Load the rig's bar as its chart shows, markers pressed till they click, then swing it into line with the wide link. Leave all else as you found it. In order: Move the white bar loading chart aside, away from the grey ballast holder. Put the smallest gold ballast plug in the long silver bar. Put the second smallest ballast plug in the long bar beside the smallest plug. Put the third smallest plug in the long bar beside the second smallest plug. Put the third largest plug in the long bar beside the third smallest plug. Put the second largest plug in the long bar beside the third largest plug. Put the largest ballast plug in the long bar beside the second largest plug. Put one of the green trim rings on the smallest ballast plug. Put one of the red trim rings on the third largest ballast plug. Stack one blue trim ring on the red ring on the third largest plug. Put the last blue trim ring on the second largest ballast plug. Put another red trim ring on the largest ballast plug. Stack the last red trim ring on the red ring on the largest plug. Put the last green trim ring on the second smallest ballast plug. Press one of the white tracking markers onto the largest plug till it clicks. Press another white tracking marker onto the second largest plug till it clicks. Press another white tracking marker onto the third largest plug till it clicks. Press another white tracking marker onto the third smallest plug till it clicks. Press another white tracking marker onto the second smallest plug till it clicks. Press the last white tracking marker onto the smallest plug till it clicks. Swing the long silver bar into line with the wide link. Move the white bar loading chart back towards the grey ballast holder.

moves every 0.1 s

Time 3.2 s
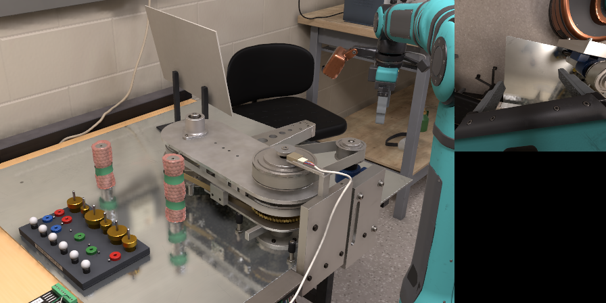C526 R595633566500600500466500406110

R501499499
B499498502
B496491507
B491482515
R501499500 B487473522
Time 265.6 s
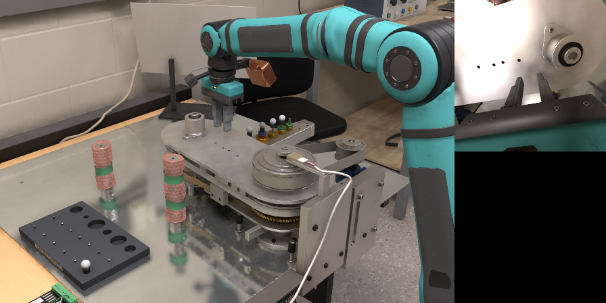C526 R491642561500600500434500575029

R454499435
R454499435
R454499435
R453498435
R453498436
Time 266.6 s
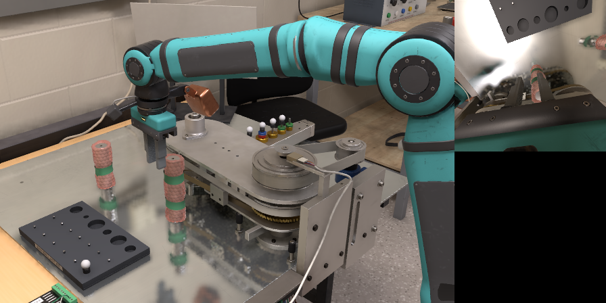C526 R455642511500600500434500575029

R453498435
R453499435
R453499435
R453501436
R454505436
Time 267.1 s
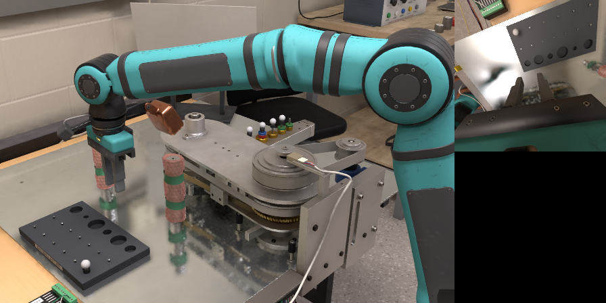C526 R439643488500600500434500575029

R458517441
R464534450
R473551463
R482563475
R490563485
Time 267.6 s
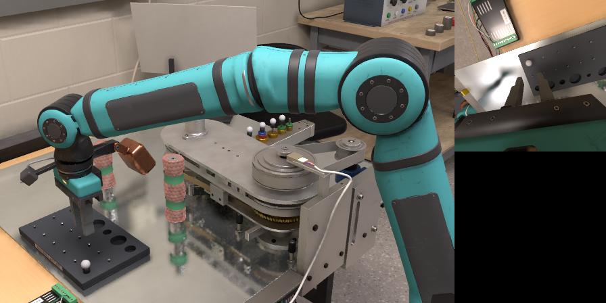C526 R426656470500600500434500575029

R495553492
R499537496
R500522498
R501511499
hold
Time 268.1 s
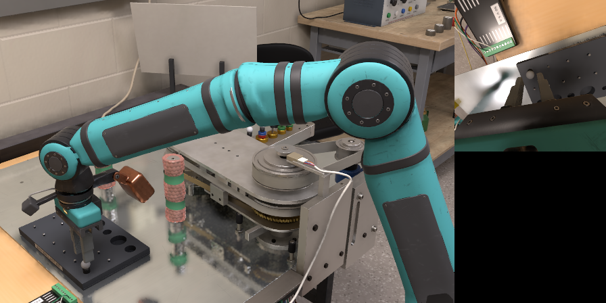C526 R424671468500600499434500575029

hold
hold
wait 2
R501501500
R501504500
R501510499
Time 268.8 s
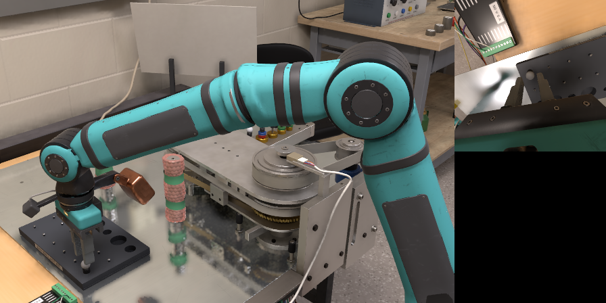C526 R424673468500600500434500575029

R501514499
R501514499
R500512500
hold
R501504499
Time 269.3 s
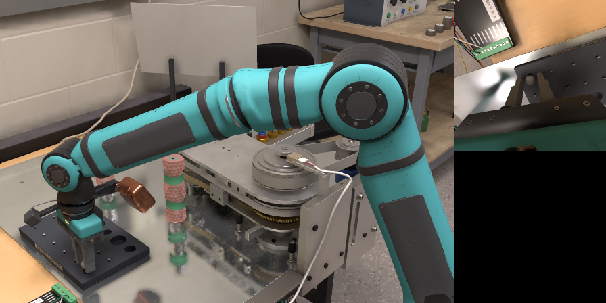C526 R424678468500600499434500575029

R501501499
hold
hold
R501499500500500500471
hold
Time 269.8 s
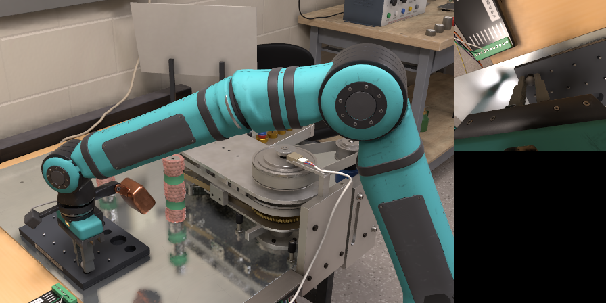C526 R424678468500600499434500575018

hold
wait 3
R501496499
R501491499
R501477500
R502461501
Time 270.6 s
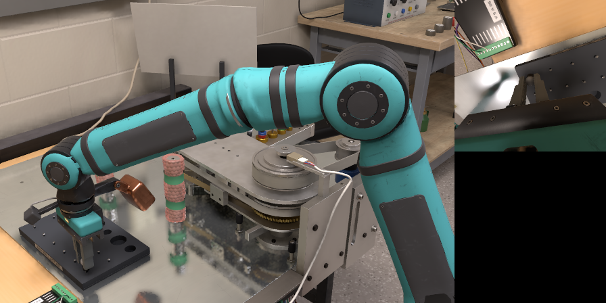C526 R424675468500600499434500575017

R505444503
R509433506
R516429513
R523432520
R534444530
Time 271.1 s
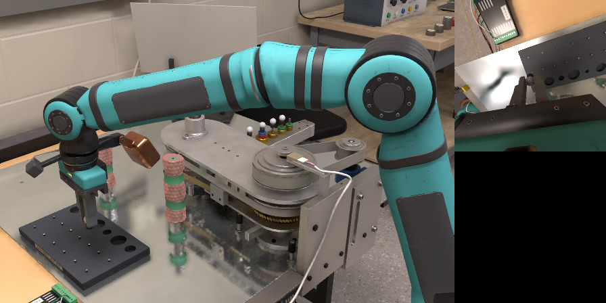C526 R429651473500600499434500575017

R543458538
R551474545
R555486549
R557494551
R558497551
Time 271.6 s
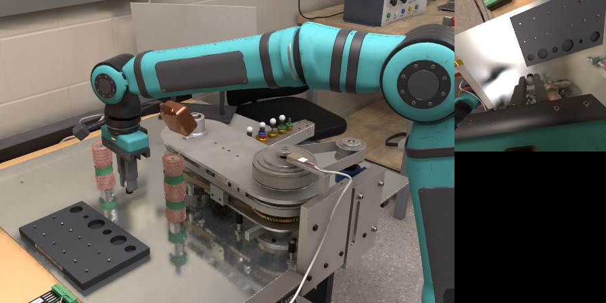C526 R446643489499600499434501575017

R558498551
R559499552
R559499552
R559499552
R558499552
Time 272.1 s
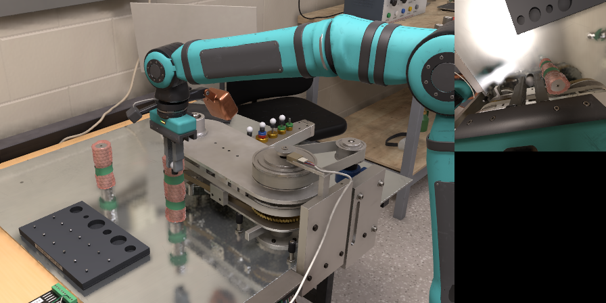C526 R470643511499600499434500575017

R558499552
R558499552
R558499552
R558499553
R556499554
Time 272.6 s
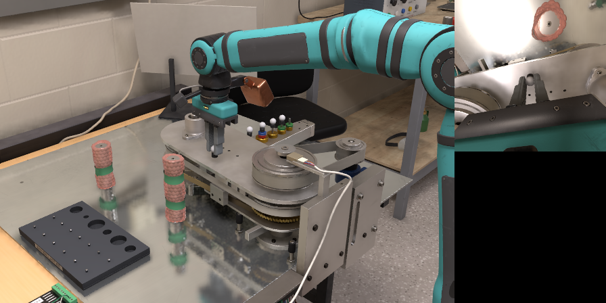C526 R491643532499600499434500575017

R554499556
R551499559
R548499561
R545499564
R542499566
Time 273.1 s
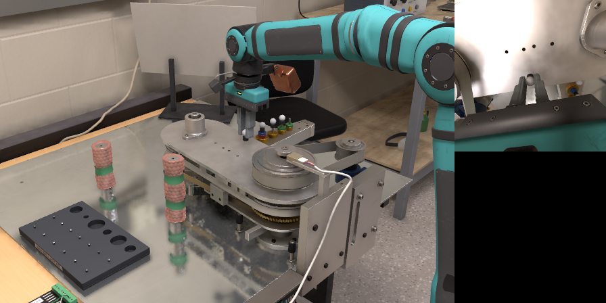C526 R509642555499600499434501575017

R539499568
R537499569
R535499570
R534500570
R533500570
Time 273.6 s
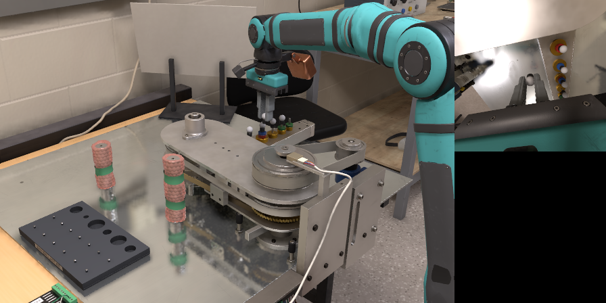C526 R522642582500600499434501575017

R533500570
R533499571
R534499570
R534500570
R533504569
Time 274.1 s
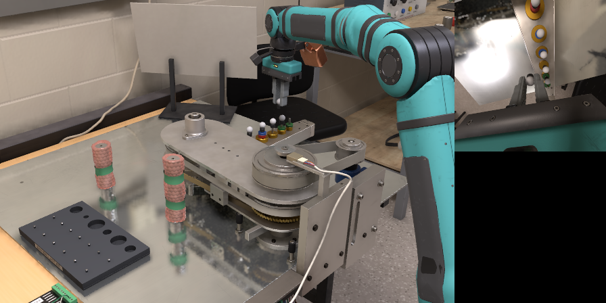C526 R535643610500600499434501575017

R532510567
R528524558
R522537545
R515540529
R508536515
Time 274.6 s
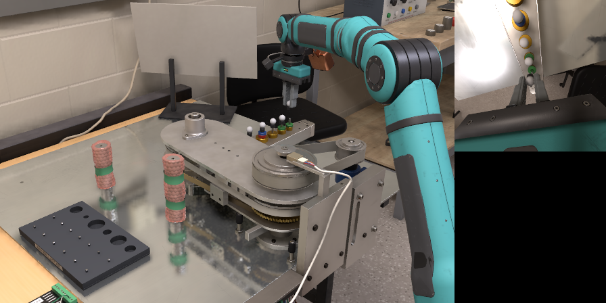C526 R543654629500600499434501575017

R504524506
R503514501
R502506500
hold
hold
hold
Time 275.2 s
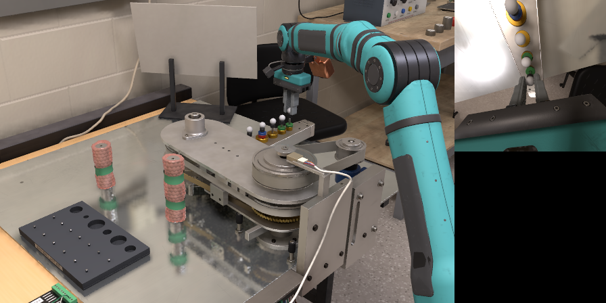C526 R544659630500600499434500575017

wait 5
R501499500
R500500500
R500502500
R500504499
R501505499
R501506499
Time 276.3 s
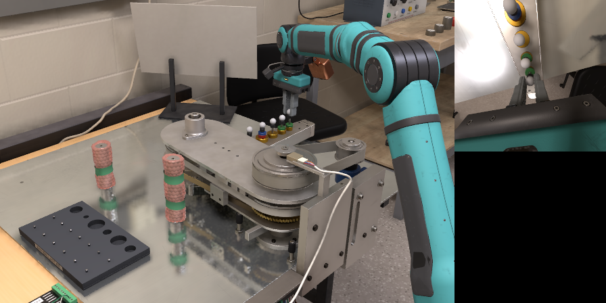C526 R543660630500600499434500575017

R501506499
R501507499
R501507499
R501506499
hold
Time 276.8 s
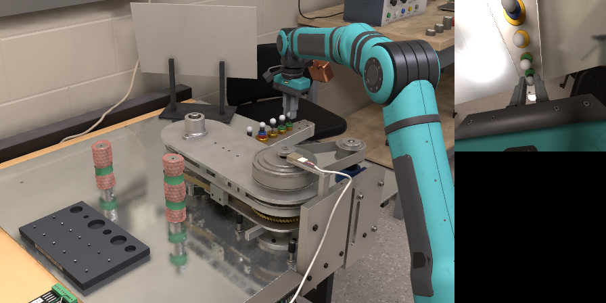C526 R543662630500600500434500575017

R501503499500500500500
R500500500
R500499500
hold
R501499499
hold
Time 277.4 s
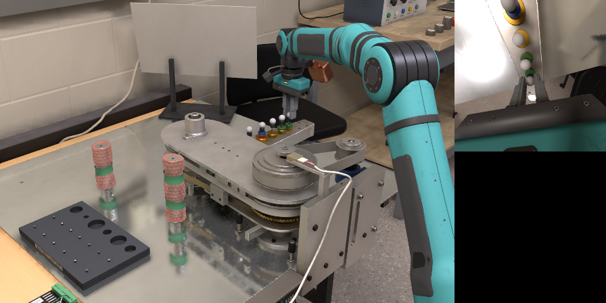C526 R543662631500600500434500575017

hold
R501499499500500500512
hold
hold
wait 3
R501497499
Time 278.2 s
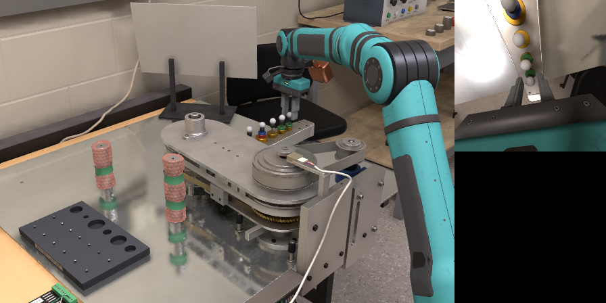C526 R543663630500600500434500575029

R501495499
R501486499
R501472498500502500500
R500456494500505500500
R498443487500510500500
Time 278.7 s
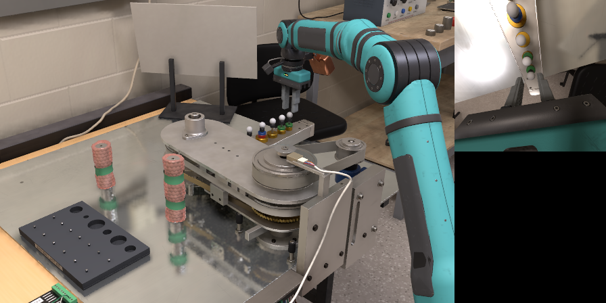C526 R543654630500600500436500577029

R495438475500514500500
R491441462500516500500
R488450450500517500500
R485461440500517500500
R484472433500518500500
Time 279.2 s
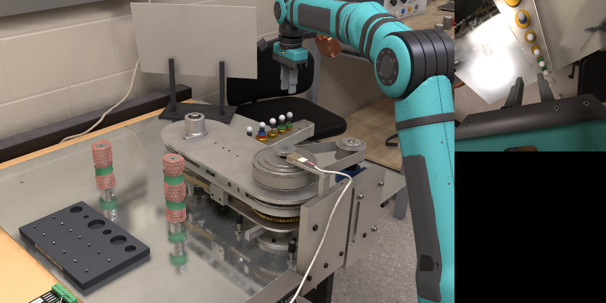C526 R540636616500600500452500588029

R483481429500518501500
R483488428500518501500
R483494427499518501500
R482497427499518500500
R482498426499518500500
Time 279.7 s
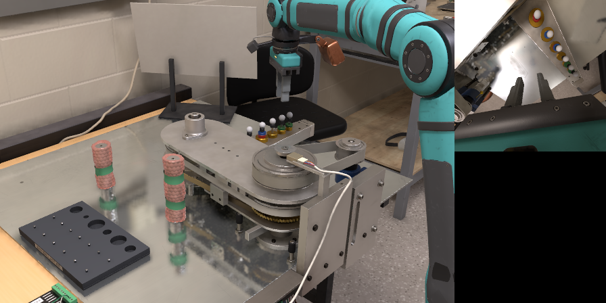C526 R532631586500600500478500597029

R482498427499517500500
R483498429500517500500
R486498436499515500500
R488499448499511500500
R492499463
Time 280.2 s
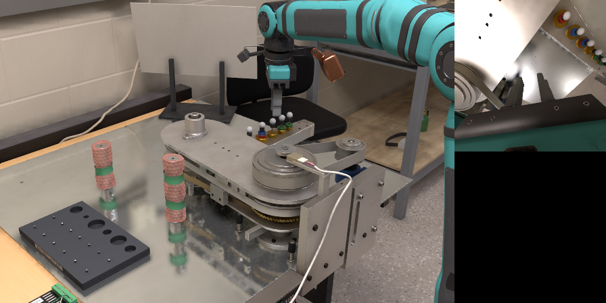C526 R526631561500600500498500600029

R495499477
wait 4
R501499499
hold
hold
R501500498
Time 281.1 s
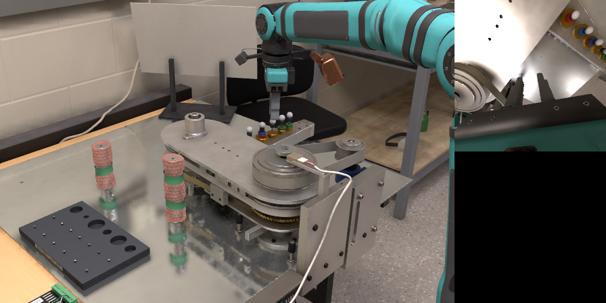C526 R525631557500600500499500600029

hold
hold
hold
hold
B497498502
B491494506
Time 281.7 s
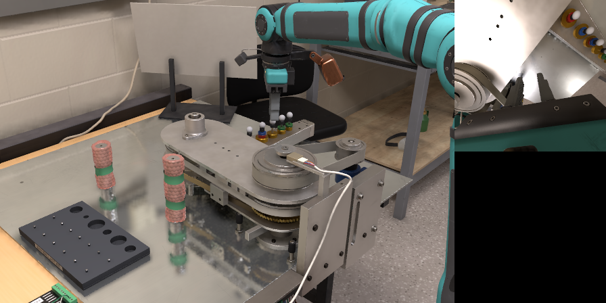C526 R525631556500600500499500600029

B484488511
B477483516
B471478520
B465474524
B459470528
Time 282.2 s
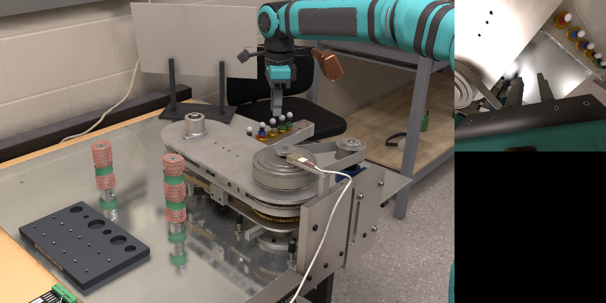C526 R527631563500600500493500600029

B454466532
B451462535
B448460537
B445458538
B443457539
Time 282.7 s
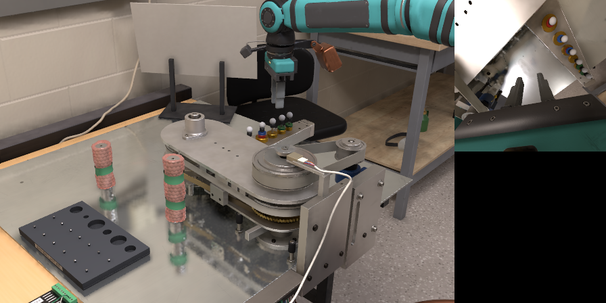C526 R529631578500600500478500598029

B443456540
B443456541
B443456540
B445457538
B448460537
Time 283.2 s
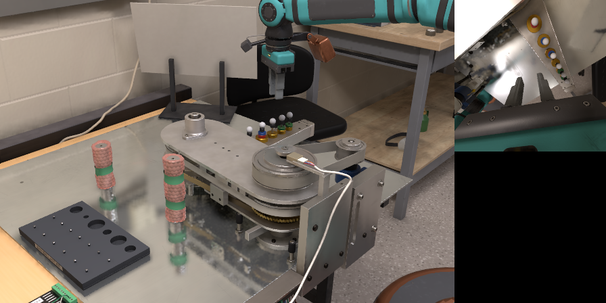C526 R529631595500600500464500593029

B451463535
B455466532
B460469528
B465474524
B471479520
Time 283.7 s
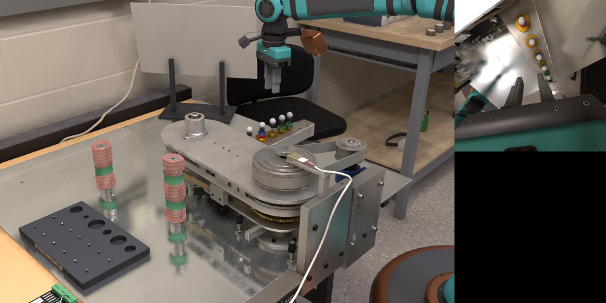C526 R527631605500600500455501589029

B477483516
B484488511
B491494506
hold
hold
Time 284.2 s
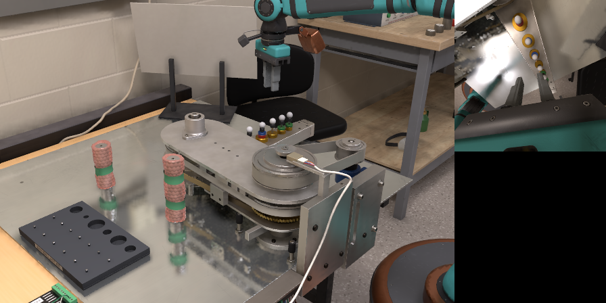C526 R527631609500600500452500588029

hold
hold
hold
hold
R502501500
R504505500
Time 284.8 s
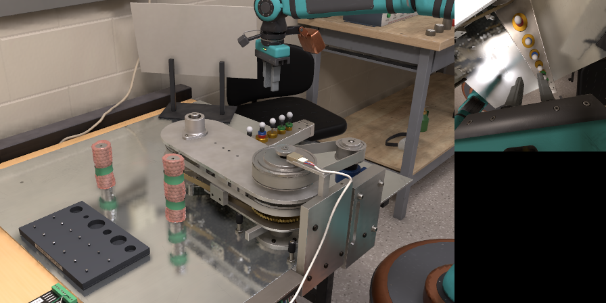C526 R527631609500600500452500588029

R510518501500502500500
R517531503500504500471
R524546504500507500500
R528557504500509500500
R531563504500510500500
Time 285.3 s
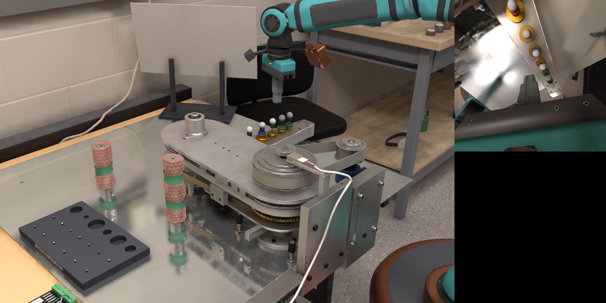C526 R531642610500600499456501590000

R531566505500510500500
R530566504500510500500
R527563504500509500500
R521553503501507500500
R514540502501505500500
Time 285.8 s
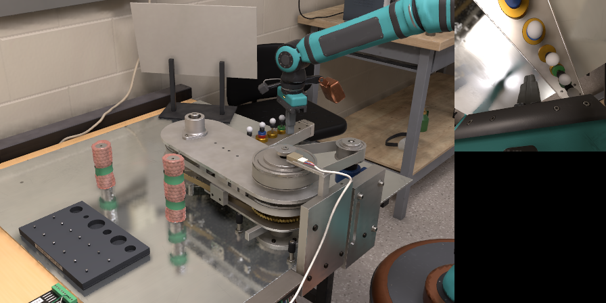C526 R543669612500600499469501595000

R508526501
R504514500
hold
hold
R501500500
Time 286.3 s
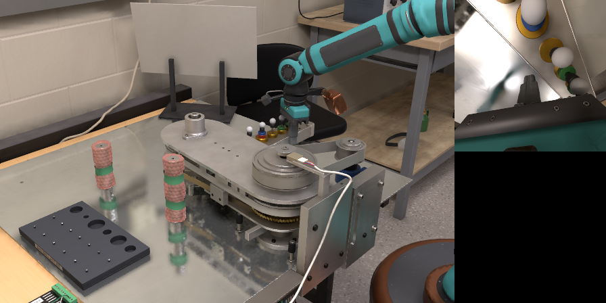C526 R544676612500600500472500596000

hold
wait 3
R500498501
R498498504
R495499507
R491499513500502500500
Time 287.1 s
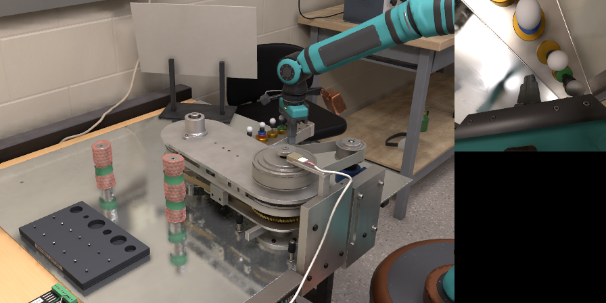C526 R543676613500600500472500596000

R487499520500503500500
R480499530500506500500
R472499538500508500500
R465499543500510500500
R460499544500510500500
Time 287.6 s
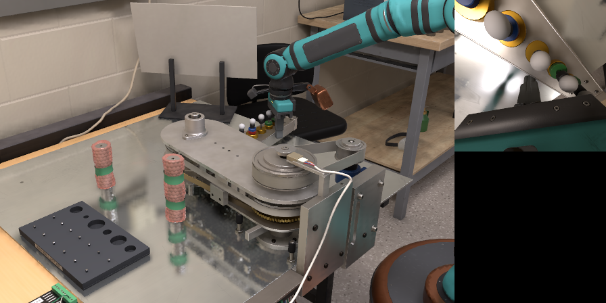C526 R533676625501600500481501598000

R456499543500510501500
R453499541500509501500
R450499538500507501500
R448499536
R445499532
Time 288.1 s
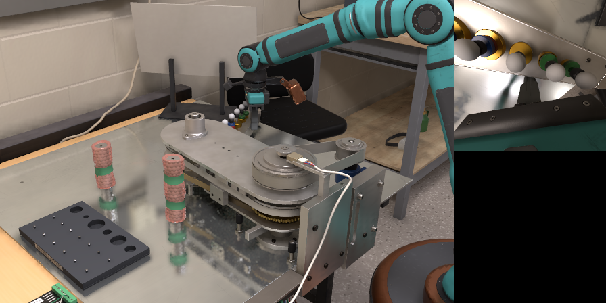C526 R516676639500600499490501599000

R444499529
R442499525
R441499521
R439500517
R438500514
